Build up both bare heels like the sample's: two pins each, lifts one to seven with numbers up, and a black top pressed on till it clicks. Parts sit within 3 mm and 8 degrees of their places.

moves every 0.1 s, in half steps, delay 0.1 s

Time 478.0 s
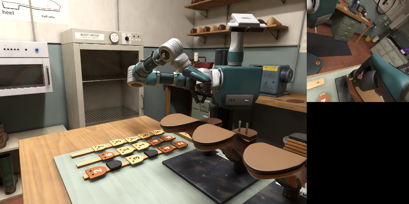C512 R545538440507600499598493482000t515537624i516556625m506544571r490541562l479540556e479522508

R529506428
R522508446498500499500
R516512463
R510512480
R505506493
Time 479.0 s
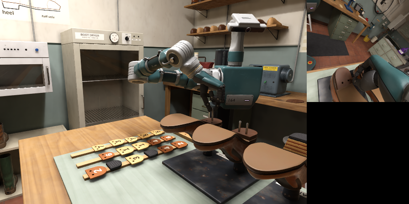C512 R551541424508600498598491482000t515537624i516556625m506544571r490541562l479540556e482515492

hold
R503500503
hold
R503498503
R503498503
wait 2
R501502503
R499504502
R501506503
R501504503
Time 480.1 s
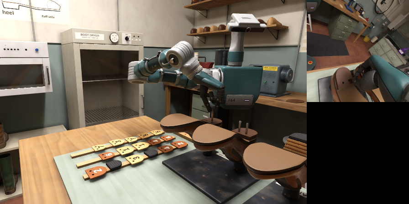C512 R551542424508600498598491482000t515537624i516556625m506544571r490541562l479540556e482516492

R501504503
R501504503
R503506503
R503506503
hold
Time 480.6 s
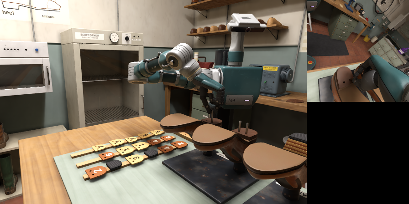C512 R551543424508600498598491482000t515537624i516556625m506544571r490541562l479540556e482516493

hold
hold
R504508501e498498506
R504514500e498498506
R504510500
hold
